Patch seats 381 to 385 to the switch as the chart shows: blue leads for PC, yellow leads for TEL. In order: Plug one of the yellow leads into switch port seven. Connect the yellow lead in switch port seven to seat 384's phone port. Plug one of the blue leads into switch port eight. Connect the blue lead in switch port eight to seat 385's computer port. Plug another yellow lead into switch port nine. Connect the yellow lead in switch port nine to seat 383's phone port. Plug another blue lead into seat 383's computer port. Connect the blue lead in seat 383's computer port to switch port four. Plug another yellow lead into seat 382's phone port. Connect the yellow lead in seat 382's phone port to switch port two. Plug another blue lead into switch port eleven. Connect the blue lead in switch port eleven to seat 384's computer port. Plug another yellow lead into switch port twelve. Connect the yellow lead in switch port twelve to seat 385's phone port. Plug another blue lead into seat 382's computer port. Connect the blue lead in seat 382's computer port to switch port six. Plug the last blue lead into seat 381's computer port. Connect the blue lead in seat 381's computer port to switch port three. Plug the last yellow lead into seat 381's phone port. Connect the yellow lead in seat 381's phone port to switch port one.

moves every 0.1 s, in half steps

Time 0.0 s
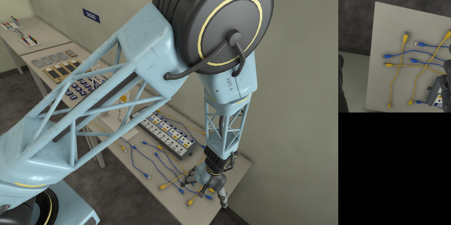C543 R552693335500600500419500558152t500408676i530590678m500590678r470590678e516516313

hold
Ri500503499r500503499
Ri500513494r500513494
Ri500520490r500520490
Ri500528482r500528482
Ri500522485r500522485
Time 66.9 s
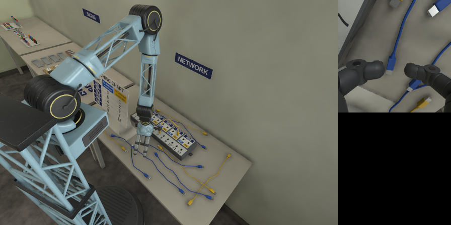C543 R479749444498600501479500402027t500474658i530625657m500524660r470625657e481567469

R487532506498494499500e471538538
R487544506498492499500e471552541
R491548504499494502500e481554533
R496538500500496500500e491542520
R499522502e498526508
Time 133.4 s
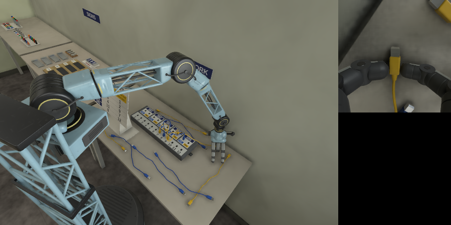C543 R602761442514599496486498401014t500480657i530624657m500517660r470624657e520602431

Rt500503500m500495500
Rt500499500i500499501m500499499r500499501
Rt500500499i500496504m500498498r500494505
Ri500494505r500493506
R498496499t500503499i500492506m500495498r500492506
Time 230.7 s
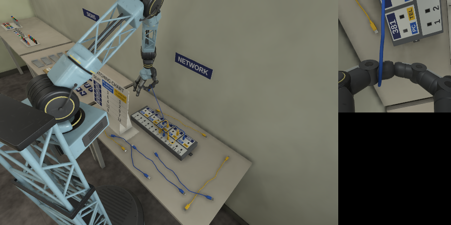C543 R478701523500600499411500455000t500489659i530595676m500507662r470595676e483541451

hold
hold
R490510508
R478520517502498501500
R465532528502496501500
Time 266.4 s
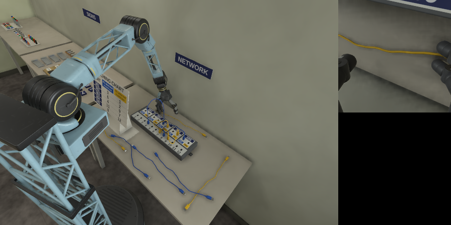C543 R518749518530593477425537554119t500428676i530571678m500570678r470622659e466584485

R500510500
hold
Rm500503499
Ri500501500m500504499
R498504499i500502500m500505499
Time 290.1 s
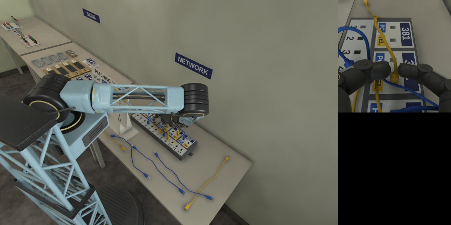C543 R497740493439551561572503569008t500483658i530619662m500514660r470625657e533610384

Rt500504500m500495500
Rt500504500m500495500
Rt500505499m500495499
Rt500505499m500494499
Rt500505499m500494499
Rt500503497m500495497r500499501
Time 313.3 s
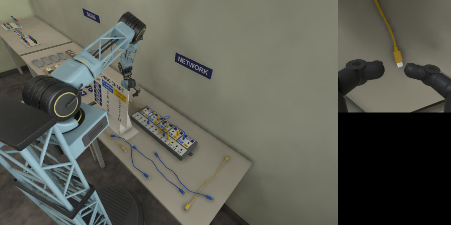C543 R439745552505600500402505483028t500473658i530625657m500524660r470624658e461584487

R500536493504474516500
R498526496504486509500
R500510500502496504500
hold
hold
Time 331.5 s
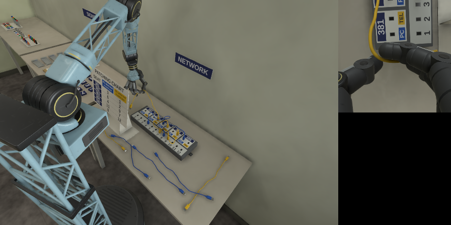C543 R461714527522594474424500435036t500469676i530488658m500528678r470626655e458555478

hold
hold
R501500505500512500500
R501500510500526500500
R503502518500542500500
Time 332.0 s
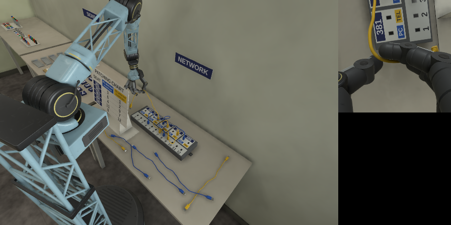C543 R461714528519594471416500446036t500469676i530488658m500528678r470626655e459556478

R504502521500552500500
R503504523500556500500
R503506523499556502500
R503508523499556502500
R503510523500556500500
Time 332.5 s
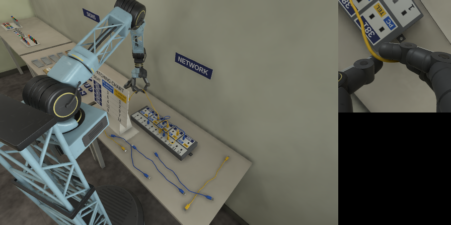C543 R461715534502594465400500494036t500469676i530488658m500528678r470626655e462564480

R504512521500556500500
R503514523500558500500
R504520521500558500500
R506524522502556501500
R505532519502554501500
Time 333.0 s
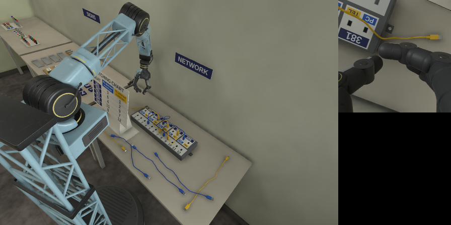C543 R462721540484594469411500545036t500469676i530488658m500528678r470626655e466572481

R503536518502552501500
R503542515502544501500
R503544511503534499500
R504544505503524499500
R502544501503516499500
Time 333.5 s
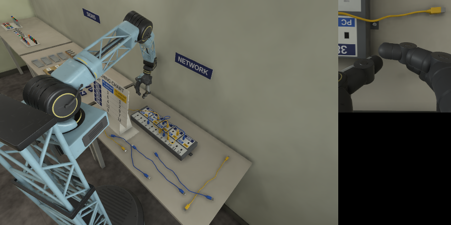C543 R462732543476594477430500572036t500469676i530488658m500528678r470626655e470580482

R503546499504508498500
R502546497503504495500
R501544498505504496500
R499544497506502494500
R500544496507502492500
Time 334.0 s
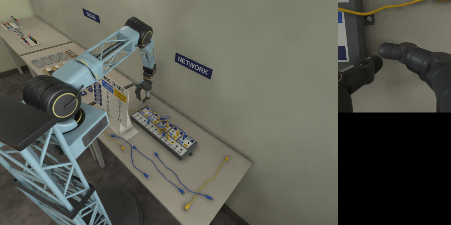C543 R463744543478596481433500574036t500469676i530488658m500528678r470626655e470587483

R499542497508500491500
R498534499508500491500
R497524498507500492500
R498512499
R501504498
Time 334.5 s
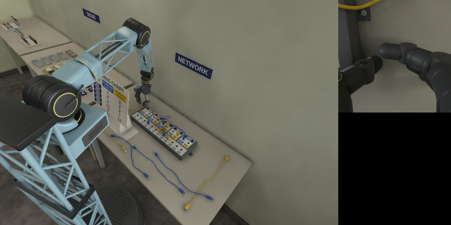C543 R462751543484598486433500575036t500469676i530488658m500528678r470626655e467589485

hold
R500500500
R497496501t500484498i500535522m500516498r500498501
R494482503t500487492i500622510m500513492
R492464507500498500500t500493487i500632494m500507487r500499501
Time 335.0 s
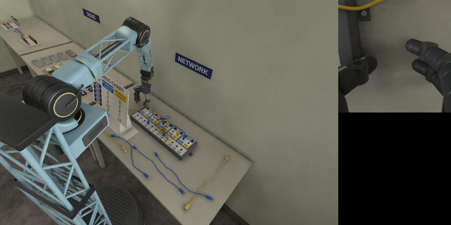C543 R462749543484598486433500575056t500459672i530556685m500539673r470624657e467588485

R492442507499490502500t500503484m500497484
R495426504495484504500t500508488m500492489
R499420497492478507500t500505498i500511492m500499501r500498501
R502422492490472508500t500504502i500498502m500491500r500496503
R505424484488464509500t500493506i500501499m500499499r500500499
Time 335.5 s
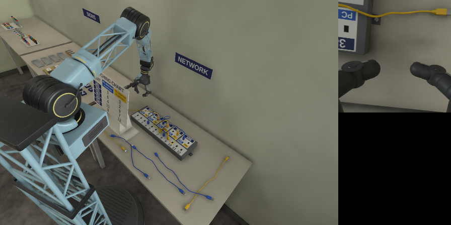C543 R461729543483596478420500560040t500467661i530623659m500531663r470622659e467576482

R510426476485458510500t500495500
R510432467483452509500t500499497m500501498
R511444453480448507500t500504495
R510454443479446504500t500502498i500500501m500496498r500501500e493480496
R508462440479446504500t500507498i500494505m500487495r500498502
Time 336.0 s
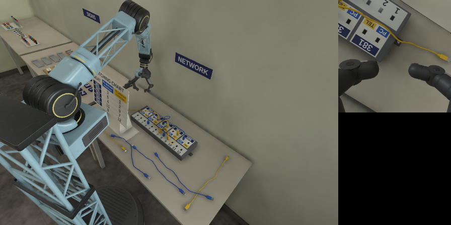C543 R464714531492590458402500519040t500466658i530625657m500529660r470625656e467569480

R509474445483454502500t500500499i500499500m500501500r500500501
R506484457486464501500t500501500i500501499
R502492476491480499500i500503497
Rm500503501
Ri500505496
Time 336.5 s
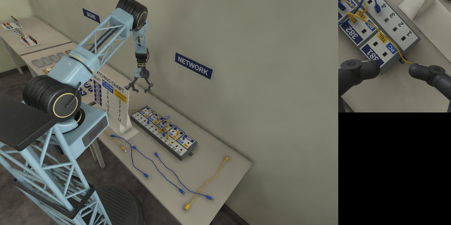C543 R465710523501587450400500497040t500467658i530618663m500530660r470624657e464565479

Ri500505496
R497502501500498500500t500504500i500506494m500498500
R490508501506488501500t500506500i500504496m500495500
R480516502513478501500
R468524502520464502500t500504500m500495500
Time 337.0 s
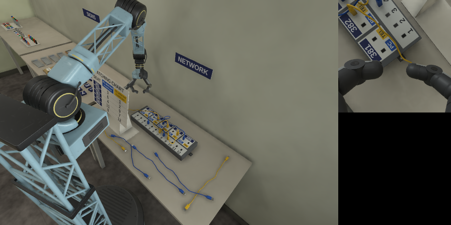C543 R463713524506589456401500486031t500472658i530624657m500526660r470624658e463564479

R462530506525454505500t500502499i500499501m500495498r500499500
R459534506526450506500t500499500i500501500m500499500r500501499
R458534505527450509500m500499500r500501499
R455536506524450510500t500504498i500496503m500491497r500501499
R455538506523450511500t500501500i500499500m500500501r500503497
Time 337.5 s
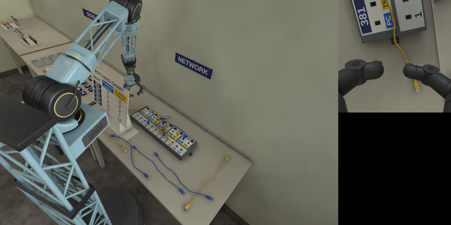C543 R452723526514597482417501444023t500473657i530621661m500520658r470621660e459558479

R455540506521448512500t500501500i500503497m500502501r500504497
R454542503521448512500i500505496
R451548504519448511500r500503497
R449554505517448510500i500504496
R454562503513454510500i500502498
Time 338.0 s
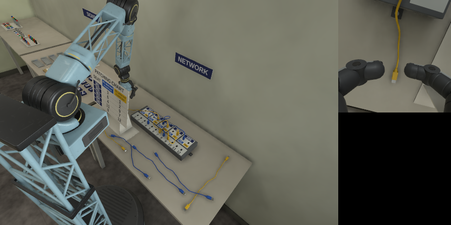C543 R439735528507600503452506412027t500474658i530624658m500524660r470625657e454560482

R464568502509464508500
R478560501507476504500
R486546501503486502500
R493524500
hold
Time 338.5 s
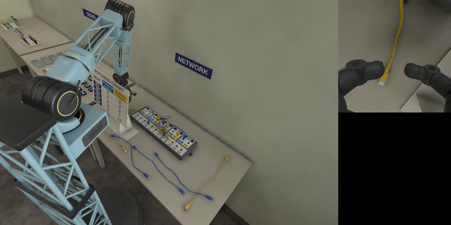C543 R434747529504600507466508406027t500473658i530625657m500524660r470625657e449569488

R500500500
hold
R500496500
R502476501
R501460503498498499500
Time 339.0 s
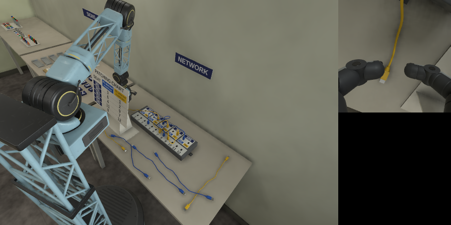C543 R434744529504600508466508406027t500473658i530625657m500524660r470625657e449568488

R493470519492490490500
R484496535484482484500
R467516541481486496500
R458524536483498513500
R470532520491504520500
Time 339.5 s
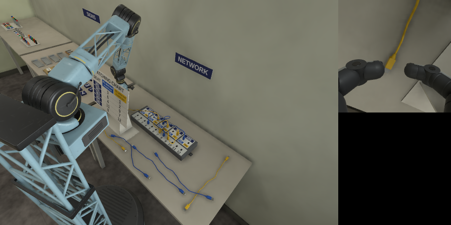C543 R427745537504600495474496403027t500473658i530625657m500524660r470625657e456576488

R482538510498504520500
R487528506
hold
R497500501
R501500498502500501500
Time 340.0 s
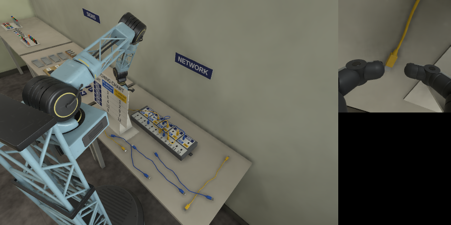C543 R425750538497600495474494404027t500473658i530625657m500524660r470625657e462585487

hold
hold
R497516501
R495534501
R492546502
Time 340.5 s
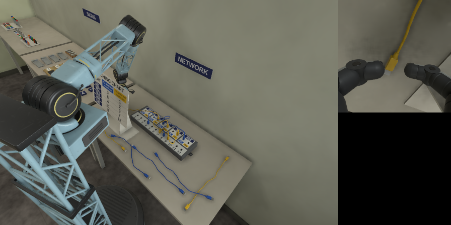C543 R424755538497600495474494404027t500473658i530625657m500524660r470625657e461587488

R492546502
R497536498
R500522500
hold
hold
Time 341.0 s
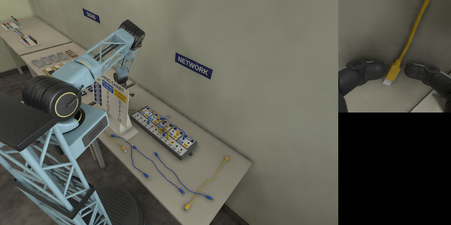C543 R424761538497600495474495404027t500474657i530625657m500524660r470625657e459594490

hold
Rt500503501m500497500
R498500499t500504501m500495500
hold
R499500497t500503501m500495500
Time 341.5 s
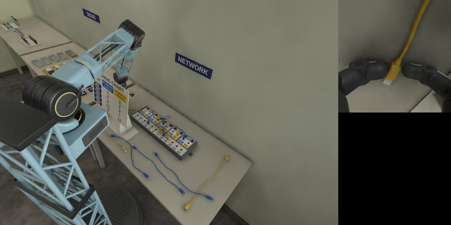C543 R423761538497600496474495404019t500478657i530625657m500520660r470625657e459593490

R501500498t500503501m500495500
Rm500495500
R503500499t500503500m500495500
Rt500499500m500499500
Rt500501499i500498502m500498498r500498502
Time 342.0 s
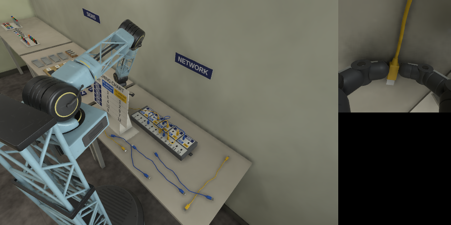C543 R424760538497600495474495404013t500479658i530625657m500515661r470625657e460593490

Ri500493506m500497498r500493506
Rt500502499m500496498
Rt500502499i500493506r500492506
R501500503499498502500t500503499i500492506m500496498r500492506
R505500515500496504500i500492506m500495498r500492506
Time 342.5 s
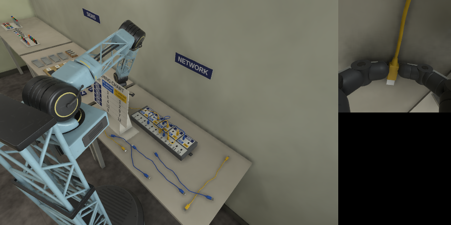C543 R424761538496600495475494403011t500480657i530616664m500514659r470614665e460594489

R512500528502494508500i500493505r500492505
R517500538505488515500t500503499i500492505r500492505
R516500540508484518500i500493505m500495498r500492505
R516500540507486516500t500504499i500492505r500492505
R513502533506490510500r500492505
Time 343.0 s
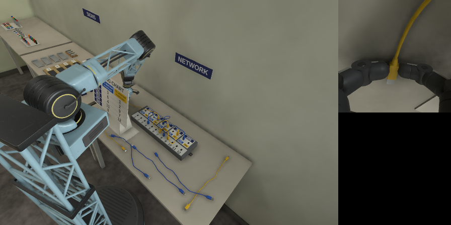C543 R427760548484599496486494401011t500481658i530612668m500514660r470604672e473603483

R508502521505496507500i500494504m500494498r500492504
Ri500493505
hold
R502504501i500494504r500496501
Rt500503498i500496502m500495497r500498501
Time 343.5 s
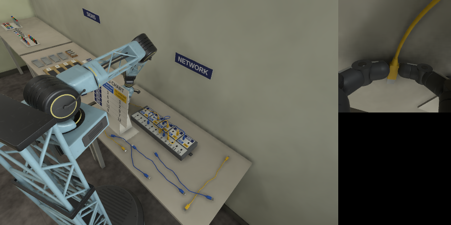C543 R428760549482598496486494401010t500481658i530611668m500514660r470596676e475607482

R500504500504500509500t500502499i500498501m500496498r500502499
R500506500506500522500i500501499r500506497
R502508501507502536500t500501499i500503498m500497498r500509495
R500508500506504545500i500504497m500498499r500510494
R500508500508504542500i500505496r500510494
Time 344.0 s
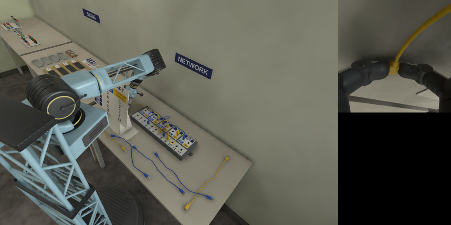C543 R428760550458591496487490401011t500480658i530615666m500515660r470605671e488620472

R498506499509504536500i500504497r500509495e557594429
R496508500508504530500t500501500i500503497r500507496e546602425
R494508499506504525500i500503498r500506497e536618422
R500506500507504520500r500504498e525612429
R501506498506504513500i500501499r500502498
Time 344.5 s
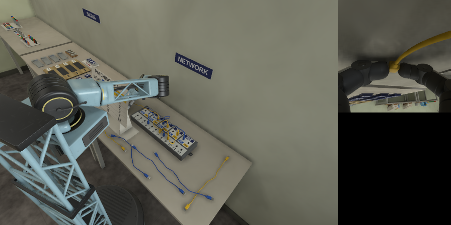C543 R427760550439579499487489402011t500480658i530620661m500515660r470616664e498645455

R500506500506502506500r500504497e509534473
hold
Rr500506495
hold
hold
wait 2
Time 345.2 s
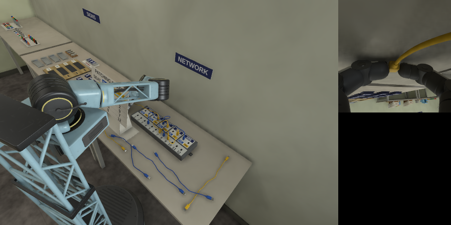C543 R427759550438579500486489402011t500480658i530620661m500515660r470617664e498649453

R497506498
hold
R497508498t500504498i500501499m500493497
Rt500509495i500499501m500485492r500501499
R497510498t500515492i500496504m500477486r500498501
Rt500516491i500492506m500476484r500496503
